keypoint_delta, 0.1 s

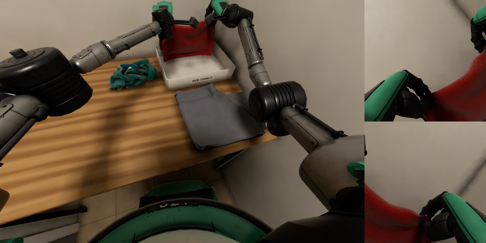R 132 252 715, -18 76 62, -21 -64 74, 2, tips 15 44 121, 22 61 126, 4 62 127, -13 52 122, -27 54 109. L -57 249 657, -5 76 65, 6 65 -76, 1, tips 17 -44 122, 22 -62 127, 5 -59 126, -13 -52 121, -27 -54 109. Base. Head -7 49. Camera 432, 2 86 52, 100 -2 0

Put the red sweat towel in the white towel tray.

R503506492498497503500502496t505530482i497474488m500485493r500499500 L502505492499498502500504496t504467481i497526488m500513494r500500500l500500500 B500500500
